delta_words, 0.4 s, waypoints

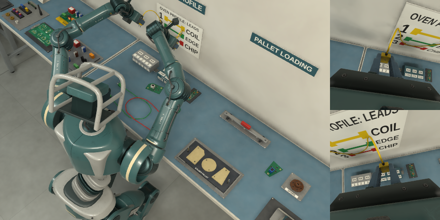R 65 1065 1196, 42 79 44, 73 -1 -68, 23. L -103 1059 1363, 42 78 45, 73 0 -68, 23. Base. Camera 2168, 2 80 60, 100 -2 0

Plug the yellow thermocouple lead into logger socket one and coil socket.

R left 7 down 138 near 6 tipaway 18 tipright 16 close 22 L left 13 down 137 near 13 tipaway 17 tipright 16 close 23 B500500500
